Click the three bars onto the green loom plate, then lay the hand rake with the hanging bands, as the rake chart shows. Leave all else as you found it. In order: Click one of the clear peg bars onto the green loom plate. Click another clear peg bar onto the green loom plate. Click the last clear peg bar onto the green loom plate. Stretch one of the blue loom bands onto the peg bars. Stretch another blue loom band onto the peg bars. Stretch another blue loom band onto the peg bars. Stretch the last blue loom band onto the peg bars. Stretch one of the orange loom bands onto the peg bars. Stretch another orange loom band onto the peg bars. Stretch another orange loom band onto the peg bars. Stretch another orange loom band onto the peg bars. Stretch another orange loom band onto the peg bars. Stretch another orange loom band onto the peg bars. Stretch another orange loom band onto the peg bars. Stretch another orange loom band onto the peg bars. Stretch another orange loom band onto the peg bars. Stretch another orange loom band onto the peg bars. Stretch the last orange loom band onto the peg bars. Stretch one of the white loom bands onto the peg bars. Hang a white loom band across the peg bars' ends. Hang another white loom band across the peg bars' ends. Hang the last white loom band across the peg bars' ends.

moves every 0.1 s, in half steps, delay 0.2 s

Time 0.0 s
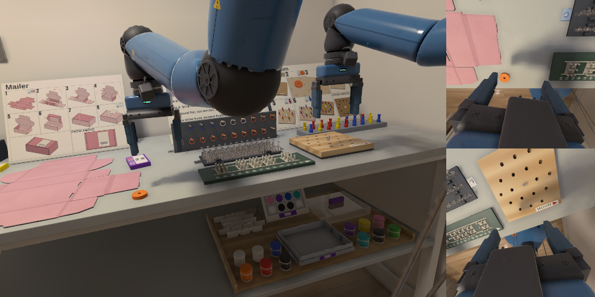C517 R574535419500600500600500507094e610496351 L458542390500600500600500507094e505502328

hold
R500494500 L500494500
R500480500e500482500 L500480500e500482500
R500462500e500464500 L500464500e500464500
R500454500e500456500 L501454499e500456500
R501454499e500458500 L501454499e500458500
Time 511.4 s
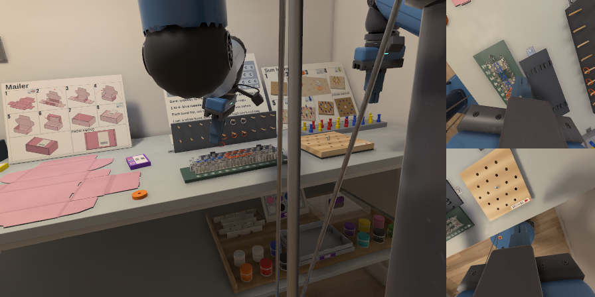C517 R594526413501599514600500498002e598495330 L491546416477595519537490592001e491495325

L507496493516560520500
L509496492516558523500
L507496490515552525500
L506496492513544523500
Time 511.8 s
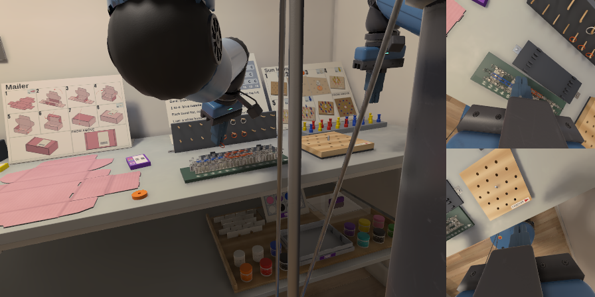C517 R594526413501599514600500498002e598495329 L493545413479588544580489559001e488494311

L506500495511532517500
L503504494508520512500
L502510496503510506500
L500512500501504501500
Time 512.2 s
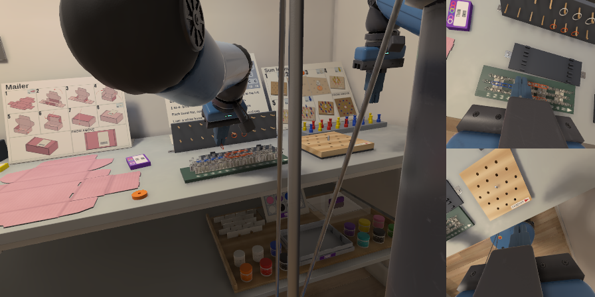C517 R594526413501599514600500498002e598495329 L494544412482580557595499532001e485492302

hold
L500504500
hold
hold
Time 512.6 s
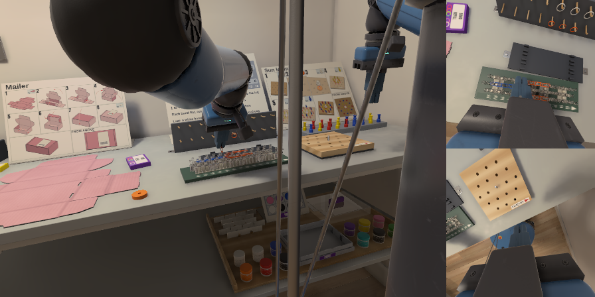C517 R594526413501599514600500498002e598495329 L494546412482579559596500529001e484491300

hold
L500504500
L500510500501500501500
L500512500
L501516499501500501500
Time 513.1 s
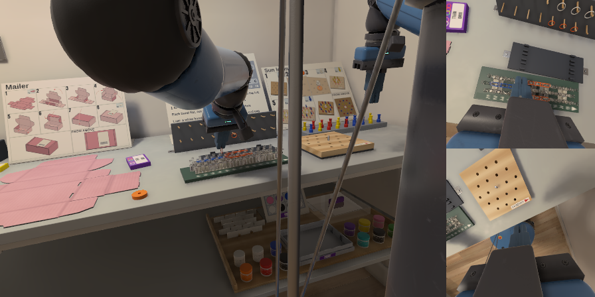C517 R594526413501599514600500498002e598495329 L494547412482579559596500529001e484491300

L504518499
L504514499
L506506503
L507502505
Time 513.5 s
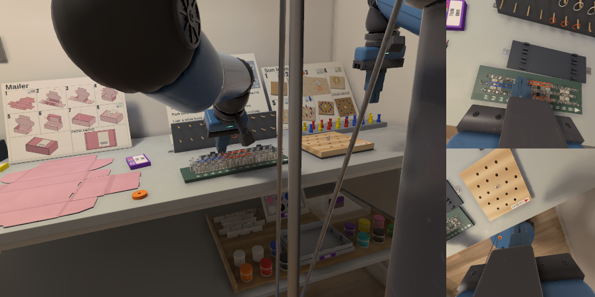C517 R594526413501599514600500498002e598495329 L495550412482578560596500529001e484491301

L510500505499500499500
L511500503496500498500
L511498503496500498500
L510498505496500498500
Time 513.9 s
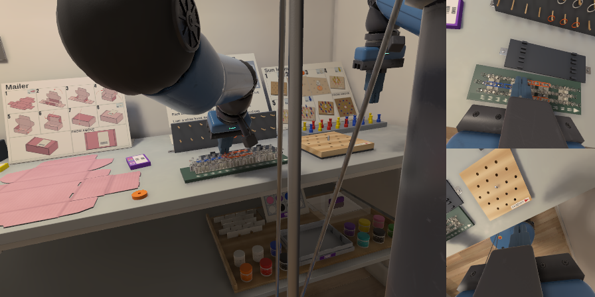C517 R594526413501599514600500498002e598495329 L497550413482579559596500529001e484492302

L510500505496500498500
L510500505
hold
hold
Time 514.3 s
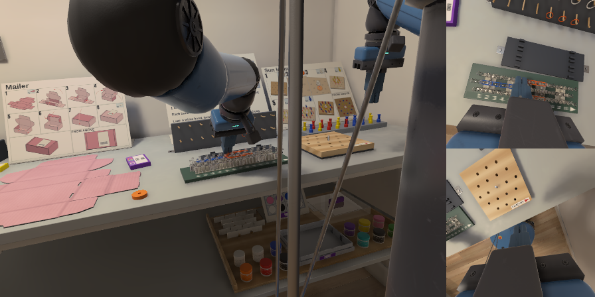C517 R594526413501599514600500498002e598495329 L499550413483581557596500529001e484492305

hold
L501500499492500497500
L503502500485500495500
L503502503485500495500
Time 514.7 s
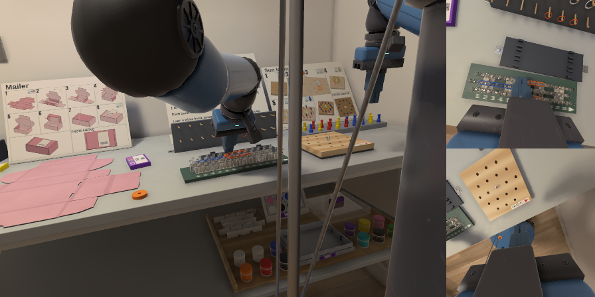C517 R594526413501599514600500498002e598495329 L499551413483581556596500529001e484493305

L503502503485500495500
L503500503485500495500
L503500503485500495500
L503502503483500496500
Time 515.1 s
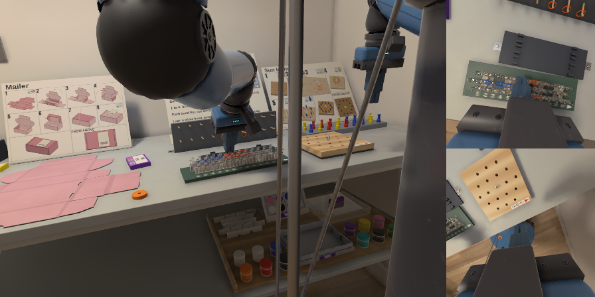C517 R594526413501599514600500498002e598495329 L500551414486588545596500529001e486494310

L503502503485500495500
L504502502485500495500
L504500502485500495500
L503500503483500494500
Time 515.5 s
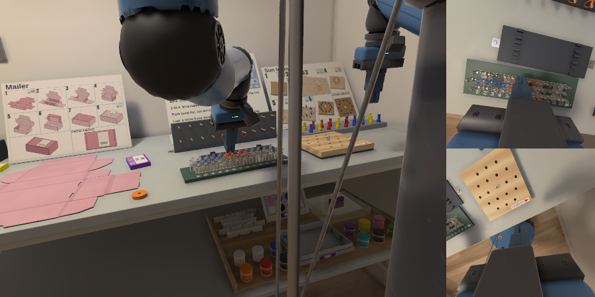C517 R594526413501599514600500498002e598495329 L500551415489593535596500529001e489495316

L503502503483500494500
L504502502485500495500
L503500500485500495500
L503500503485500495500
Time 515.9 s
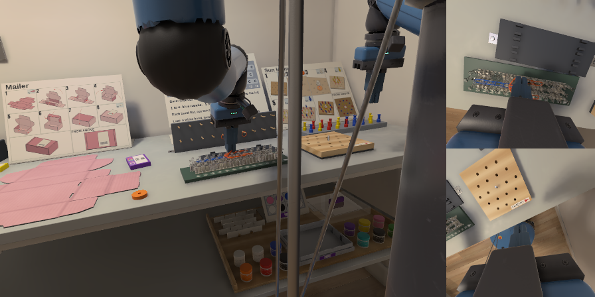C517 R594526413501599514600500498002e598495329 L501552415493597522596500529001e490495322

L504502502485500495500
L504502502485500495500
L504500502485500495500
L504502502485500495500
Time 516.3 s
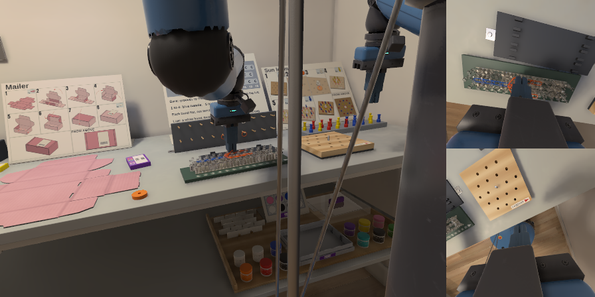C517 R594526413501599514600500498002e598495329 L502552415496599512596500529001e491495329

L504502502487500495500
L504500496492498497500
L503500492497500500500
L505500490500506500500
